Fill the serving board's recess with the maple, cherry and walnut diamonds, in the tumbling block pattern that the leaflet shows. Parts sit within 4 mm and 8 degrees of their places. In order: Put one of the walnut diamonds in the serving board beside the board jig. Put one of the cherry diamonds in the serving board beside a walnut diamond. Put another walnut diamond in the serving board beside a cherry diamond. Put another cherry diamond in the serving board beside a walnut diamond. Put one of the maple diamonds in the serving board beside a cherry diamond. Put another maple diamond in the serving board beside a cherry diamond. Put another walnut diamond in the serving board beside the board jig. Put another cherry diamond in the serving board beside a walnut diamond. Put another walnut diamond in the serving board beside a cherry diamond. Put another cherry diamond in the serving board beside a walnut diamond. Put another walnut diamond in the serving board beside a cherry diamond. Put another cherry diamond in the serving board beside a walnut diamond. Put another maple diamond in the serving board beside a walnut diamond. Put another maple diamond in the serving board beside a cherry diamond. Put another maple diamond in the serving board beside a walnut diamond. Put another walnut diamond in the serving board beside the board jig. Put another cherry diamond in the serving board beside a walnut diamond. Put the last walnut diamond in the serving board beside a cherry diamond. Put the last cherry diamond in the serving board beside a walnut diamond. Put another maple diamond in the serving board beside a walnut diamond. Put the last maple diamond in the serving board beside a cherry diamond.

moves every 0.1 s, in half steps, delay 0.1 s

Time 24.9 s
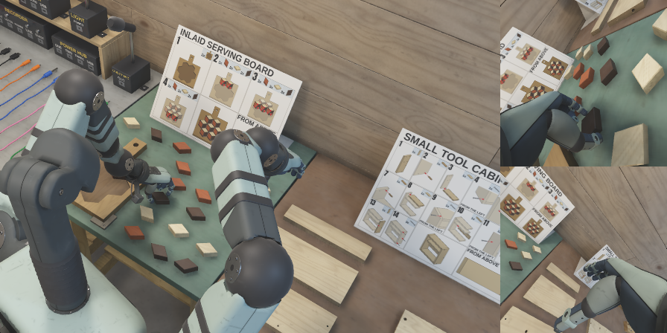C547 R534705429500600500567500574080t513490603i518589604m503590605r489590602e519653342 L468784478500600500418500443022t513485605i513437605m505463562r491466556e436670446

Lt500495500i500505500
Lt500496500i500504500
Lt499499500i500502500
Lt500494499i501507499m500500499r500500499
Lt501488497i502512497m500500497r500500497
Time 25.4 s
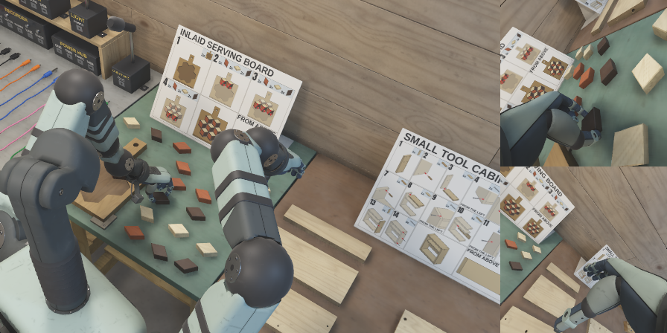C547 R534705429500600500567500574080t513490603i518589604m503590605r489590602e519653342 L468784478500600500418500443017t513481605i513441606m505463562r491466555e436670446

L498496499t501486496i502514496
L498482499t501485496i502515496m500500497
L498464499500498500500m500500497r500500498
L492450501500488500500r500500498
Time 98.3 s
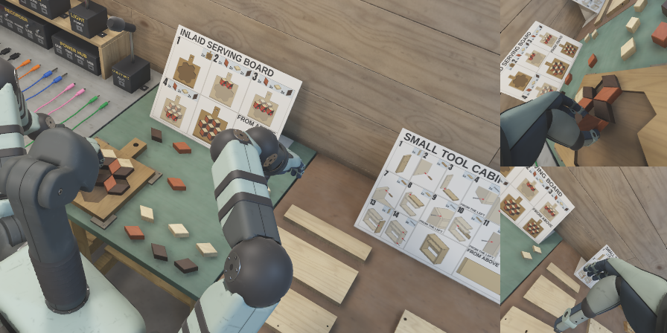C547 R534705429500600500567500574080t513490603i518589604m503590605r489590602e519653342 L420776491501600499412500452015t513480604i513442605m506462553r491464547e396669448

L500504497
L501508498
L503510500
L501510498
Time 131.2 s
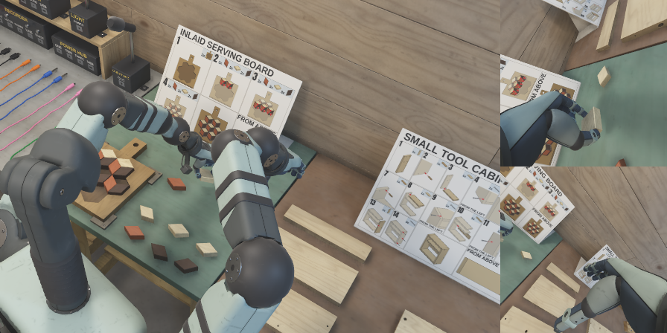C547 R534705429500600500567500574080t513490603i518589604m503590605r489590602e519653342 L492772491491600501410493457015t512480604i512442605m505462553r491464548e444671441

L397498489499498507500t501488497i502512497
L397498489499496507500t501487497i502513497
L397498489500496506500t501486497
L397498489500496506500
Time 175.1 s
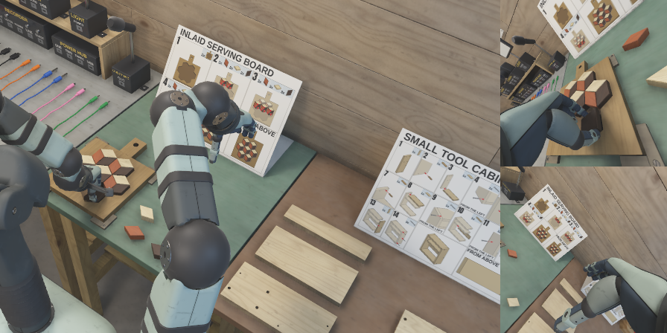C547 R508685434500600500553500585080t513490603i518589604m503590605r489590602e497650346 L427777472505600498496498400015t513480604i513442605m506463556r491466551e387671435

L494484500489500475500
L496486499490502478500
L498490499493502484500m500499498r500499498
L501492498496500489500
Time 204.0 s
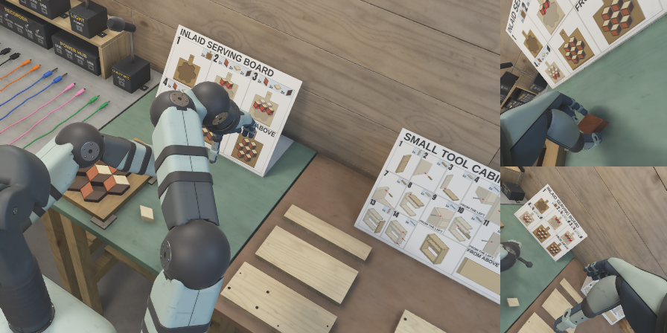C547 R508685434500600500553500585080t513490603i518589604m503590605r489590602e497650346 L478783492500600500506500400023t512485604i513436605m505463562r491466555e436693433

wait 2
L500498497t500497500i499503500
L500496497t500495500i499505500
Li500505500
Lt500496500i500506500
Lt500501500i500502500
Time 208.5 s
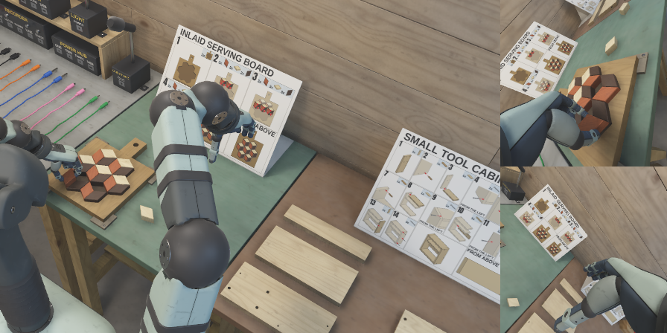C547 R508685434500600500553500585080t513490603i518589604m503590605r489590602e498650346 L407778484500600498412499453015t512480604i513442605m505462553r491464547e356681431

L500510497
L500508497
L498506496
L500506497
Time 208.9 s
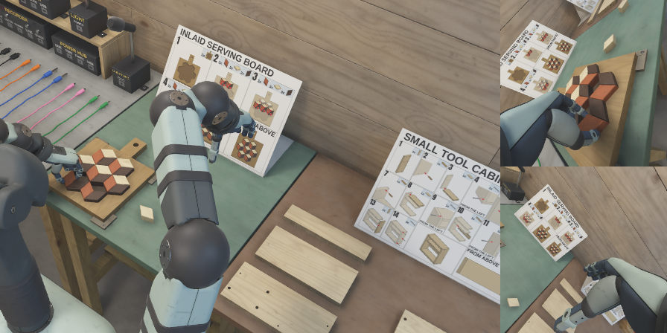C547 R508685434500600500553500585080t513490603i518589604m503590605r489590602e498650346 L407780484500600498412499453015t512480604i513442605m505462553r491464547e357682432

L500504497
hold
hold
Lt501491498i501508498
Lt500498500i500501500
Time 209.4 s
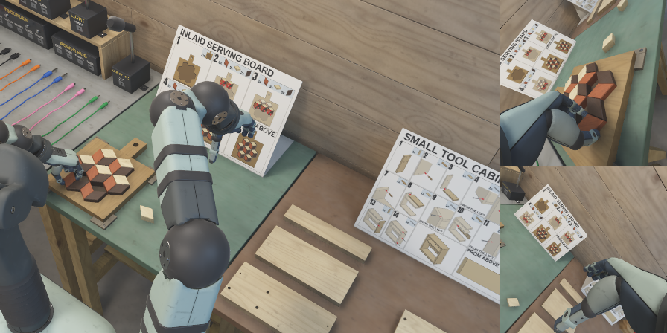C547 R508685434500600500553500585080t513490603i518589604m503590605r489590602e498650346 L407781484500600498412499453018t512481605i512440605m505462553r491464547e357683432

Lt500501500i500499500
hold
Lt500501500i500499500
Lt500501500
Lt500504500i500496500
Lt500505500
Lt500504500m500500502r500500501
Lt500502500m500501505r500501504
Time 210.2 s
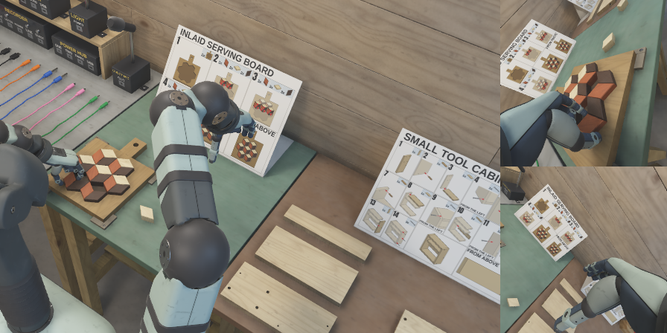C547 R508685434500600500553500585080t513490603i518589604m503590605r489590602e498650346 L407781484500600498412499453024t512486605i512436605m505462553r491464547e357683432

Lm500502506
Lm500501506r500501505
Lm500500505r500501505
hold
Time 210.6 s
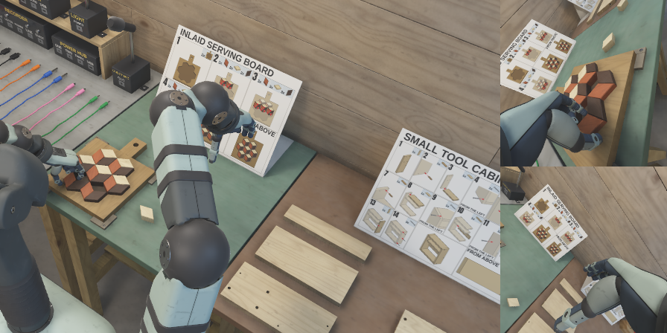C547 R508685434500600500553500585080t513490603i518589604m503590605r489590602e498650346 L407781484500600498412499453024t512486605i512436605m505464560r491466553e357683432

Li500499500
L500490497m500500501
L500474497r500500501
L512460492m500500501
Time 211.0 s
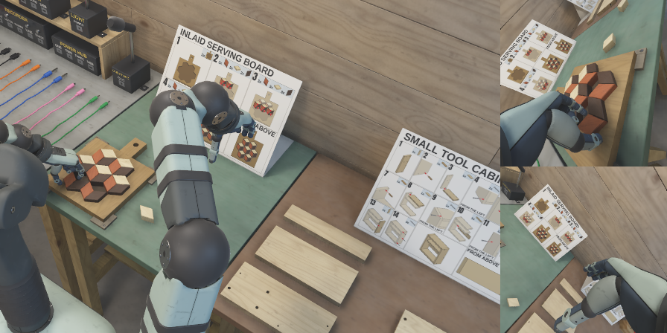C547 R508685434500600500553500585080t513490603i518589604m503590605r489590602e498650346 L407779484500600498412499453025t512487605i512435605m505464562r491466555e356681431

L541458477500498500500
L569466464500496500500
L588482457502496501500
L598496455500496500500
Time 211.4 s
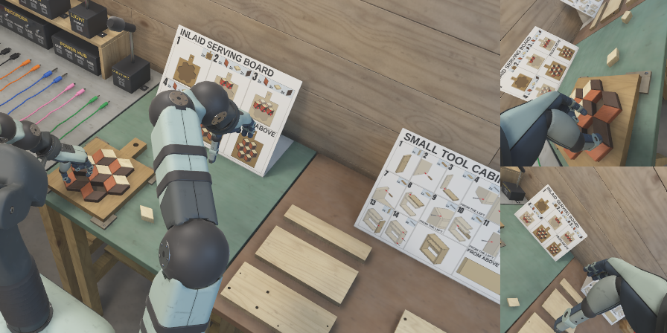C547 R508685434500600500553500585080t513490603i518589604m503590605r489590602e498650346 L419772478500600499413499451025t512487605i512435605m505464562r491466556e362675430

L601500451501496498500
L602500450501496498500e566490521
L601500449500496500500
L599500450500496500500
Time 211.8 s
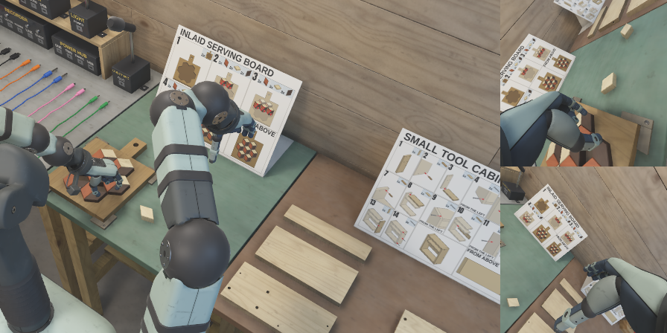C547 R508685434500600500553500585080t513490603i518589604m503590605r489590602e497650346 L440772468500600499414499448025t512487605i512435605m505464562r491466556e376672434

L601500451501494498500
L601500449
L601500449500496500500
L601500451500496500500
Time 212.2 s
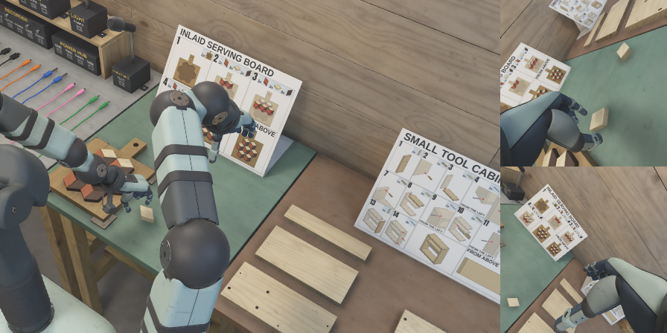C547 R508685434500600500553500585080t513490603i518589604m503590605r489590602e497650346 L461773458500600500416499445025t512487605i512435605m505464562r491466556e397669434

L601500451500496500500
L598500452501496498500
L598500452500496500500
L598500452500496500500
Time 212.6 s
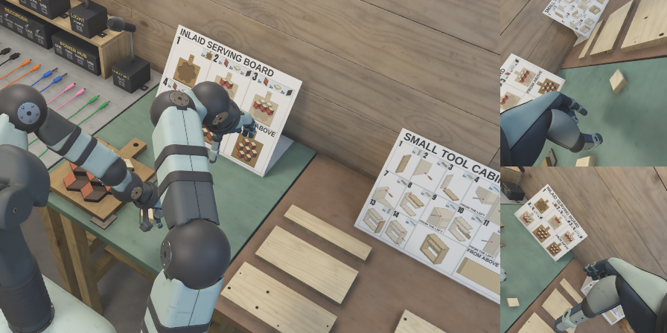C547 R508685434500600500553500585080t513490603i518589604m503590605r489590602e497650346 L483773448500600500418500443025t512487605i512435605m505464562r491466556e418670428

L594500453501494498500
L583500457
L564500467500498500500
L541498479500498500500
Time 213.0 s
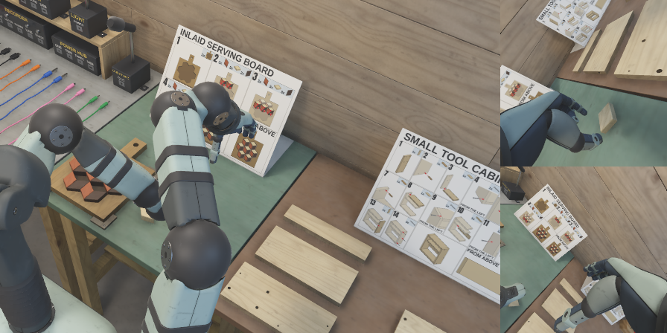C547 R508685433500600500553500585080t513490603i518589604m503590605r489590602e497650346 L500773439500600500420500440025t512487605i512435605m505464562r491466556e433673420

L518498491
hold
hold
hold
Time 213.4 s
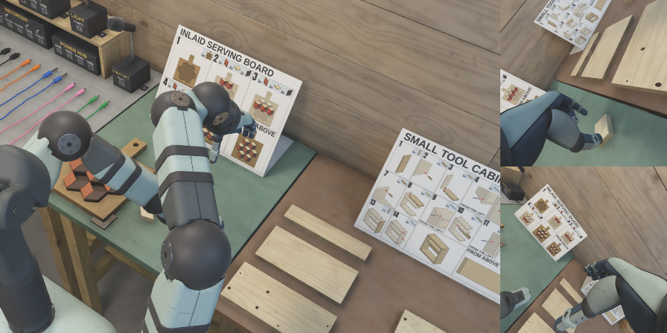C547 R508685434500600500553500585080t513490603i518589604m503590605r489590602e497650346 L503773438500600500420500439025t512487605i512435605m505464562r491466556e435673419

hold
L498508499
L497520497
L496534499500498500500
L497540500
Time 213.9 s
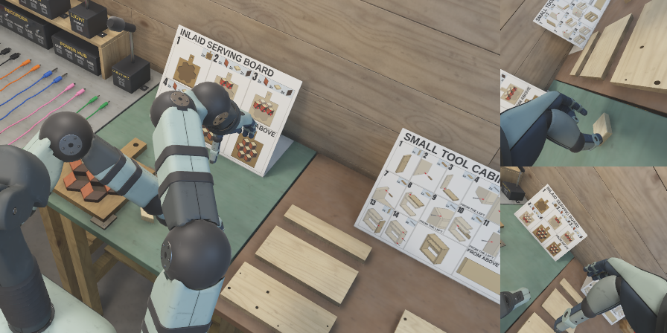C547 R508685433500600500553500585080t513490603i518589604m503590605r489590602e497650346 L502776438500600500420500439025t512487605i512435605m505464562r491466556e437676420

L497536500
L498526499
L498512499
hold
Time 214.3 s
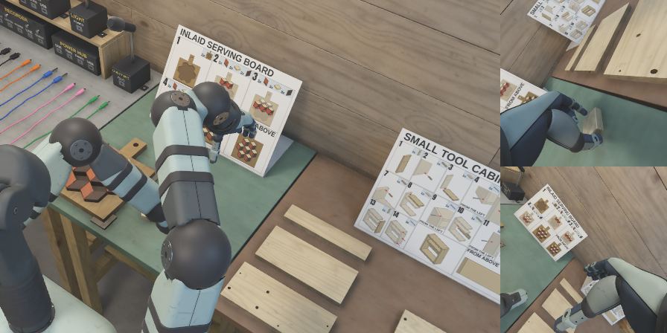C547 R508685434500600500553500585080t513490603i518589604m503590605r489590602e497650346 L502783438500600500421500439025t512487605i512435605m505464562r491466556e439680421

L498498499
hold
Lt500498500i500502500
Lt500495500i500505500
hold
Lt500495500i500505500
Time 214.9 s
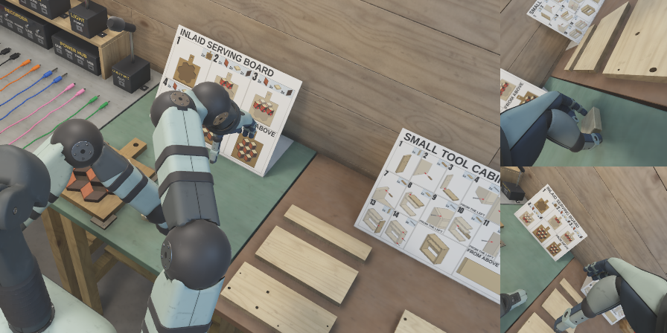C547 R508685434500600500553500585080t513490603i518589604m503590605r489590602e497650346 L502783438500600500421500439021t512484605i512438605m505464562r491466556e439680421

Lt500495500i500504500
Lt500497500
Lt501493498i501508498m500500498r500500498
Lt501488497i502513497m500500497
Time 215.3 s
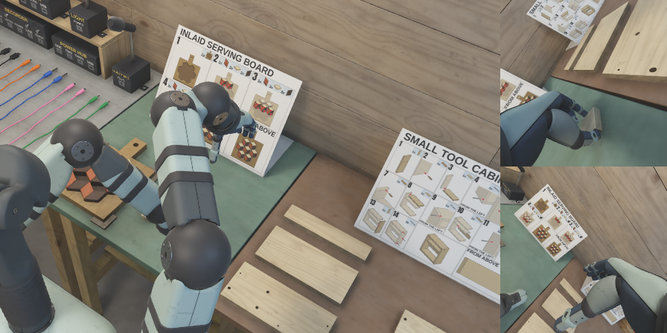C547 R508685433500600500553500585080t513490603i518589604m503590605r489590602e497650346 L502783438500600500421500439016t512481605i512441605m505464562r491466555e439680421

L498496499t501487496i502514496r500500497
L498482499t501486497i502514497m500500497
L494464500m500500497r500500498
L478450510500502500500r500500498e462470508
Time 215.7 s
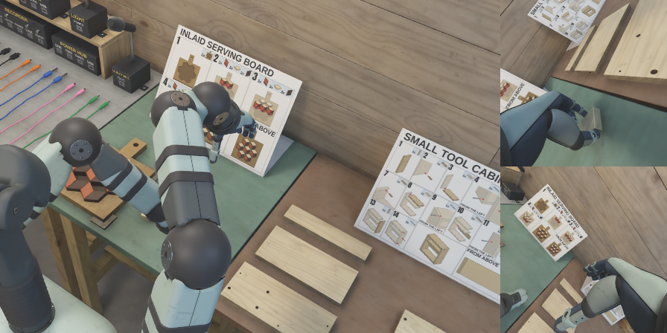C547 R508685434500600500553500585080t513490603i518589604m503590605r489590602e497650346 L502780439500600500421500439015t512480604i513442605m505464558r491466552e437677421

L456448521500504500500m500500497r500500498
L432464534500504500500
L413486545500504500500i501513496m500500497r500500498
L406496547500506500500
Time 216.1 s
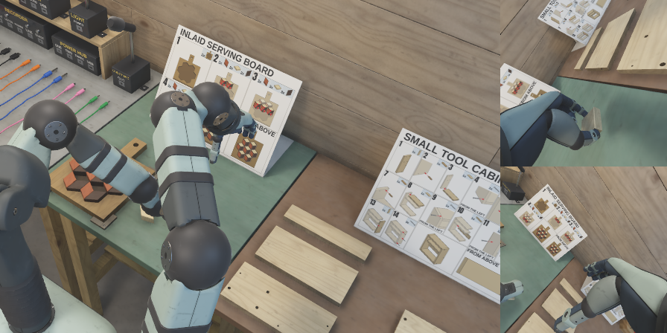C547 R508685433500600500553500585080t513490603i518589604m503590605r489590602e497650346 L489772446500600500419500441015t512480604i513442605m505463555r491466550e424671426

L406498547500506500500t501488497i501512497r500499498
L408498548500506500500m500499499r500499498
L408498548500506500500t502486497i502513497m500499499
L408498548r500499499
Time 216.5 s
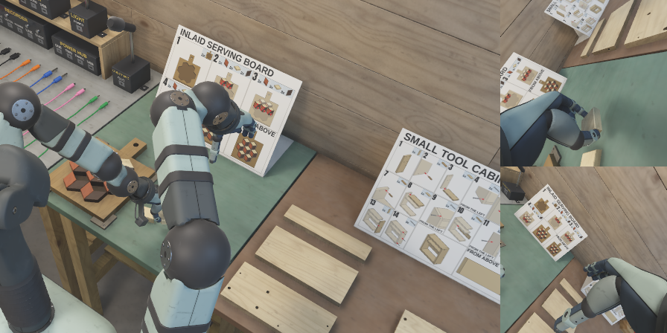C547 R508685434500600500553500585080t513490603i518589604m503590605r489590602e497650346 L470772456500600500416500445015t512480604i512442605m505463553r491465548e405669432

L408498548500504500500
L408498548500506500500t501487497r500499499
L406498547500506500500e407516508
L408496548502506501500t500489497i501512497e412518502
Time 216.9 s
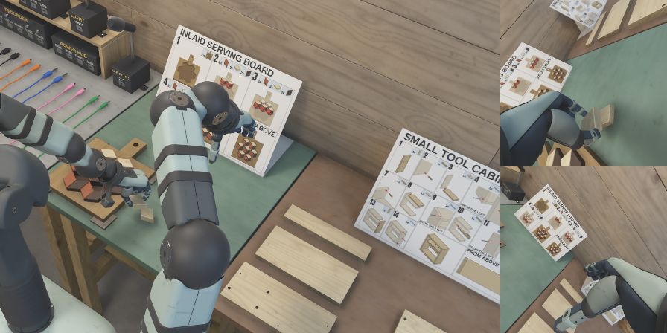C547 R508685434500600500553500585080t513490603i518589604m503590605r489590602e497650346 L450772467500600500414500448015t513480604i513442605m505463553r491464547e386671435

L409498546502506501500
L413498545
L420500540500504500500i502511497
L442506529500504500500i502512497
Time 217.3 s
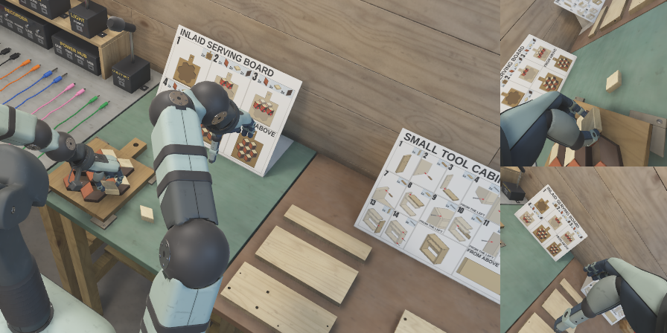C547 R508685434500600500553500585080t513490603i518589604m503590605r489590602e497650346 L432773477501600500413500452015t512480604i512442605m505463553r491464547e370675434

L462512518t501487497i502513496
L484508507500502503500t501486497
L496502502
Li502513497
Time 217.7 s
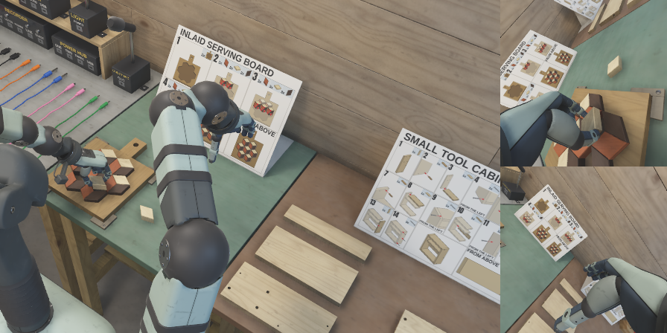C547 R508685434500600500553500585080t513490603i518589604m503590605r489590602e498650346 L427775480500600500412500453015t512480604i512442605m505463553r491464547e368677434

hold
hold
hold
L501500496501500498500
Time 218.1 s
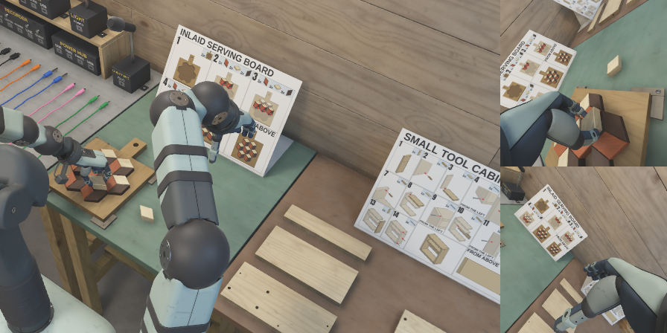C547 R508685434500600500553500585080t513490603i518589604m503590605r489590602e497650346 L427775480500600500412499453015t512480604i512442605m505463553r491464547e368677434

L501502496
L500504494503500500500
L500506497
L500510497
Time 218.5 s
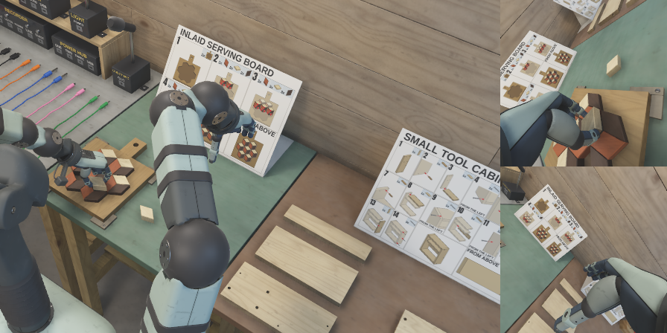C547 R508685434500600500553500585080t513490603i518589604m503590605r489590602e497650346 L427776479500600501412501453015t512480604i512442605m505463553r491464547e368677435

L501510498
L501506498
L500502497t500488497
hold
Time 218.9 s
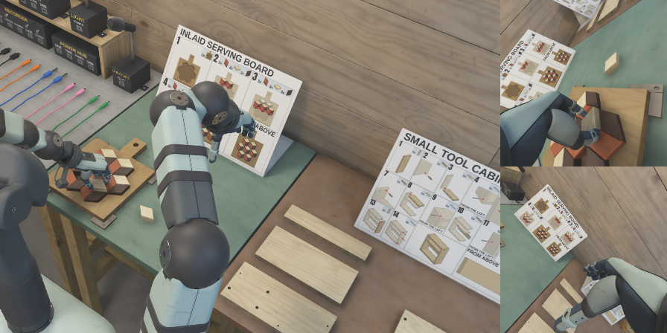C547 R508685434500600500553500585080t513490603i518589604m503590605r489590602e497650346 L427778479500600501412501453015t512480604i512442605m505463553r491464547e368678436

L501498496
hold
hold
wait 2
L503498497
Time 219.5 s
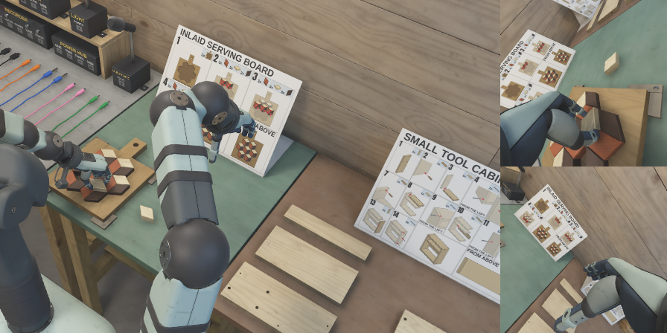C547 R508685434500600500553500585080t513490603i518589604m503590605r489590602e497650346 L427778479500600501412501453015t512480604i512442605m505463553r491464547e368678436

hold
hold
L500498497
Lt501490498i502510498
Lt500497499i500503499
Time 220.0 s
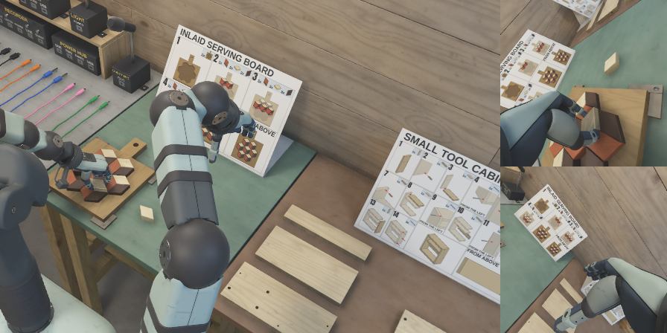C547 R508685434500600500553500585080t513490603i518589604m503590605r489590602e497650346 L427778479500600501412501453015t512480604i512442605m505463553r491464547e368678436

Lt500501500i500499500
hold
Lt500501500i500499500
Lt500501500
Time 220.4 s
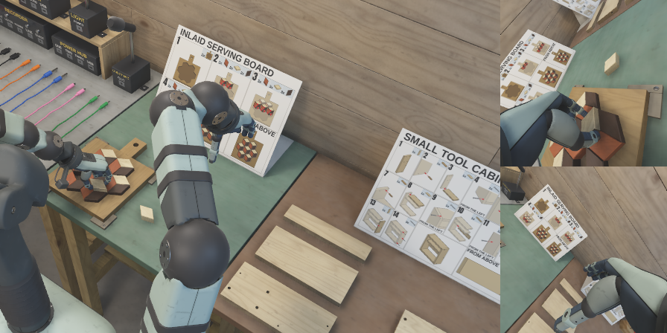C547 R508685434500600500553500585080t513490603i518589604m503590605r489590602e497650346 L427778479500600501412501453018t512482604i512440605m505463553r491464547e368678436

Lt500503500i500497500
Lt500504500i500495500m500501503r500501502
Lt501503500m500500505r500502505
Lt501502500i500498500m500500505r500502506
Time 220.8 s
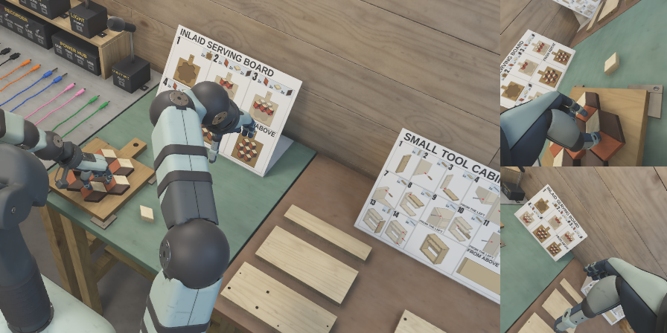C547 R508685434500600500553500585080t513490603i518589604m503590605r489590602e497650346 L427778479500600501412501453023t512485604i512436605m505463556r491465549e368678436

Lm500500505r500501505
Lm500500504r500500504
Lm500500504
Lm500500502
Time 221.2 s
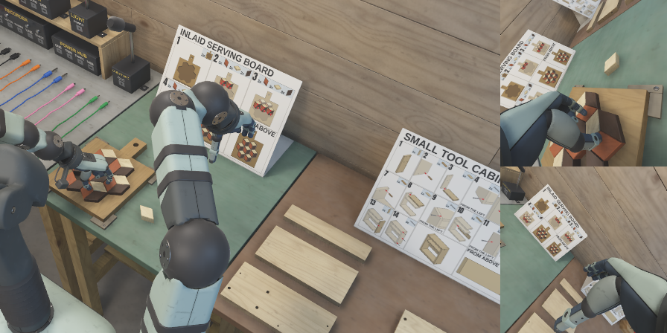C547 R508685434500600500553500585080t513490603i518589604m503590605r489590602e497650346 L427778479500600501412501453024t512486604i512435605m505463562r491466555e368678436

Lr500500501
L501496496500502500500
L504482495
L515468492500504500500
L544470479500510500500
